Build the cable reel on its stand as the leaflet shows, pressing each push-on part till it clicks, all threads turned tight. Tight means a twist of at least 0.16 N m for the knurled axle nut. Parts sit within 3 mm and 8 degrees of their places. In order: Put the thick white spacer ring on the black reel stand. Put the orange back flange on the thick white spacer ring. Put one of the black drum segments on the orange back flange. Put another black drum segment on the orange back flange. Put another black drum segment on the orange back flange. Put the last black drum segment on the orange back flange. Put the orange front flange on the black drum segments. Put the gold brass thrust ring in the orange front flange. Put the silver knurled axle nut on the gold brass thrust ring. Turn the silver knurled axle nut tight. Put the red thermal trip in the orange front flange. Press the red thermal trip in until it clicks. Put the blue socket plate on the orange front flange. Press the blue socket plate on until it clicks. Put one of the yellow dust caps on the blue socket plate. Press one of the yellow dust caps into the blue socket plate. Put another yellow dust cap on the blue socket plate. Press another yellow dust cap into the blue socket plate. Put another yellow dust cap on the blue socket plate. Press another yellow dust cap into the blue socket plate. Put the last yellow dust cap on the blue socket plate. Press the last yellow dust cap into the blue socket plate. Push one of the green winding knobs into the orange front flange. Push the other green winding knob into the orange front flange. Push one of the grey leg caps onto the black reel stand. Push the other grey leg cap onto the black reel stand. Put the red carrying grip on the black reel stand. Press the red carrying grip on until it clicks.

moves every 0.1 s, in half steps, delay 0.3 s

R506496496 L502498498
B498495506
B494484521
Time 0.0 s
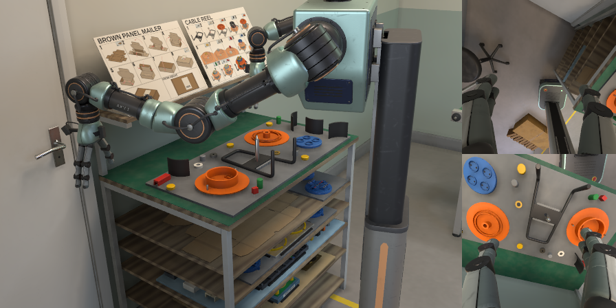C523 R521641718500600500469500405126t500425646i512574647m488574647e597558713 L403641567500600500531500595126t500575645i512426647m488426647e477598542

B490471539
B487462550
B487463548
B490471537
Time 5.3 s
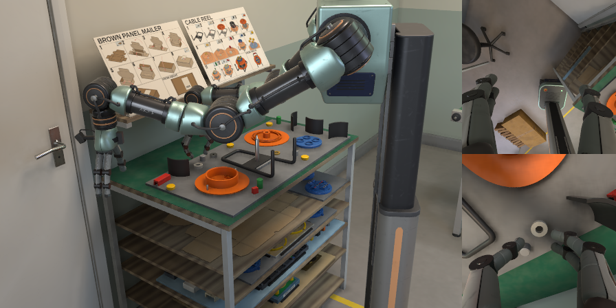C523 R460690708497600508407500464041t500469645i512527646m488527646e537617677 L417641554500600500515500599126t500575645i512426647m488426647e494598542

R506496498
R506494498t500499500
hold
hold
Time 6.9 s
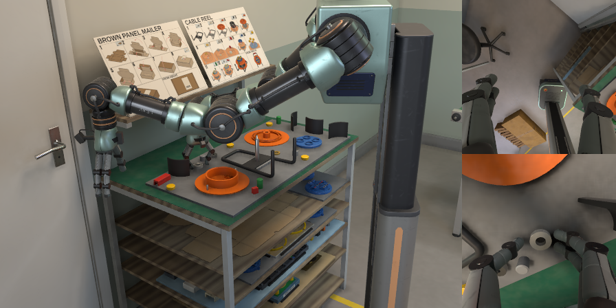C523 R461701708497600508407500464048t500467645i512531646m488532646e533615676 L417641554500600500515500599126t500575645i512426647m488426647e494598542

Rt500506498i500496499m500496499
Rt500512496i500493498m500491497
Rt500517494i500488496m500487496
Rt500514495i500489497m500487496
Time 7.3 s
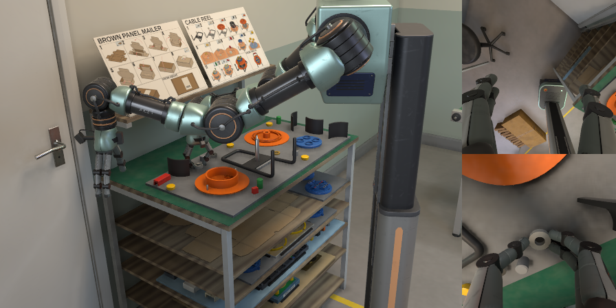C523 R461701708497600508407500464031t500476646i512523646m488523647e533615676 L416641554500600500515500599126t500575645i512426647m488426647e494598542

Rt500509498i500493499m500491498
hold
Rt500509497
Ri500493498
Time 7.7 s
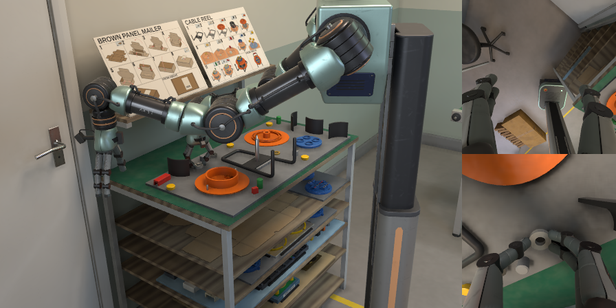C523 R461701708497600508407500464026t500479644i512522645m488522646e533615676 L417641554500600500515500599126t500575645i512426647m488426647e494598542

hold
hold
R502498498
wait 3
R514478500500502500500
R528458500500504500500
R550446503500506500500
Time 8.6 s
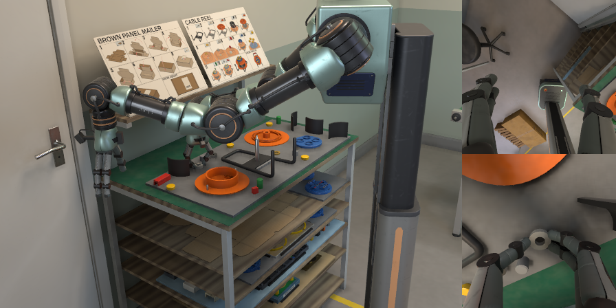C523 R461701708497600508407500464027t500478645i512522646m488522646e533615676 L417641554500600500515500599126t500575645i512426647m488426647e494598542

R566446501500508500500t500511496i500492497m500490497
R578442501500510500500t500514495i500490497m500489497
R590436501500512500500t500515495m500488497
R596430503498512500500i500489497
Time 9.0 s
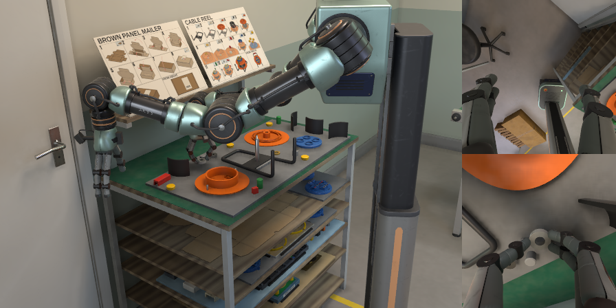C523 R466694708497600508406500466027t500478645i512522646m488522646e542620678 L416641554500600500515500599126t500575645i512426647m488426647e494598542

R598430503498512500500
R598428503500512498500
R598428503500514498500
R596434503498514498500
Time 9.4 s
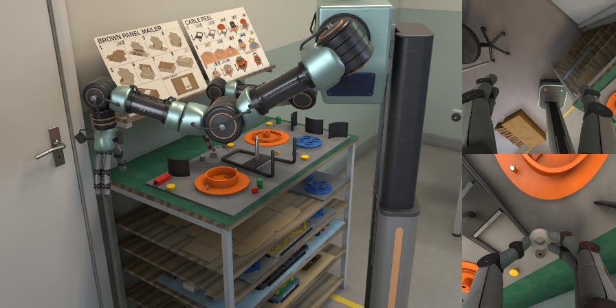C523 R483682708497600509404499473026t500479645i512521646m488522646e563625685 L417641554500600500515500599126t500575645i512426647m488426647e494598542

R590452503498512500500
R584468503498510500500
R568494501498508498500
R552518499498506498500
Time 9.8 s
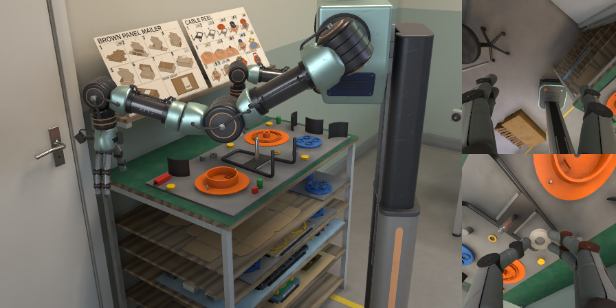C523 R503667709498600509402500482026t500479645i512521646m488522646e584615703 L417641554500600500515500599126t500575645i512426647m488426647e494597542

R530522498t500511497i500492498m500490497
R512508500500502500500t500510497i500493498m500491497
hold
hold
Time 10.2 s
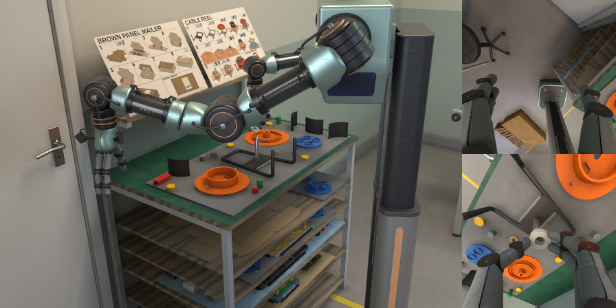C523 R518666709499600508401500488026t500479645i512521646m488522646e596595717 L417641554500600500515500599126t500575645i512426647m488426647e494597542

hold
R502508500
R502518500502500500500
R504522500
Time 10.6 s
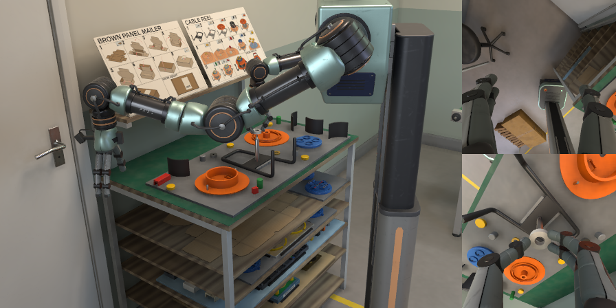C523 R519667710499600508401500489026t500478645i512521646m488521646e597594717 L416641554500600500515500599126t500575645i512426647m488426647e494597542

R504524498
R502524498
R502524498
R502514498
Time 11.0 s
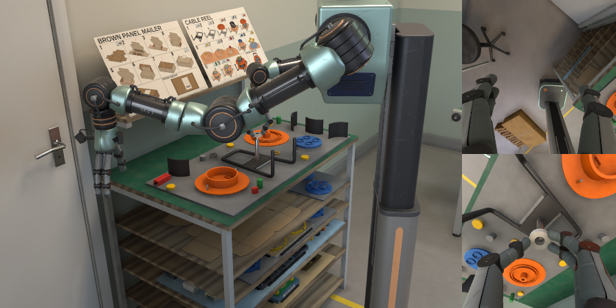C523 R519671710500600509401501489026t500478645i512521646m488521646e598598714 L417641554500600500515500599126t500575645i512426647m488426647e494597542

Rt500511496i500492498
Ri500493498
hold
R504504500
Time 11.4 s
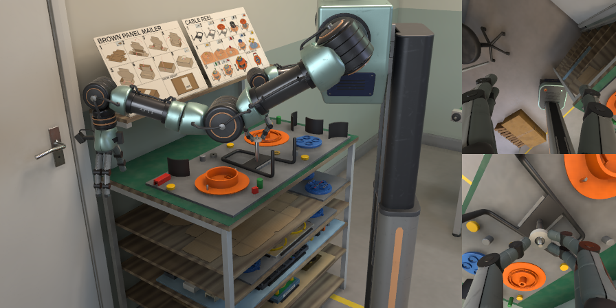C523 R519676710500600509401501489026t500478645i512521646m488522646e598604710 L416641554500600500515500599126t500575645i512426647m488426647e494597542

R502530500
R502560500
R502578498t500512496i500491497m500490497
R502576498t500511496
